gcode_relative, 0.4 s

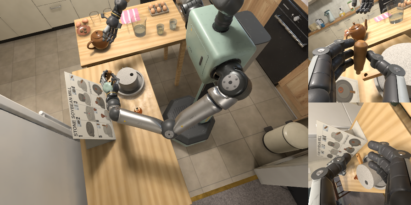R 562 -411 253, 65 45 -61, -33 -56 -76, 33, tips 0 -26 145, 23 24 147, 0 24 147, -23 25 146. L 600 -166 203, -2 -99 -15, -88 9 -46, 21, tips 0 21 145, 23 -18 146, 0 -18 147, -23 -18 146. Base. Camera 460 474 1065, -8 -40 -91, -96 28 -4

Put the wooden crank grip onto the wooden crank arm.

T1 G91 G1 X0.0 Y0.0 Z0.0 A0.0 B0.0 C0.0 S32.9
T2 G91 G1 X9.2 Y-6.0 Z-2.0 A-4.5 B13.9 C7.3 S7.0
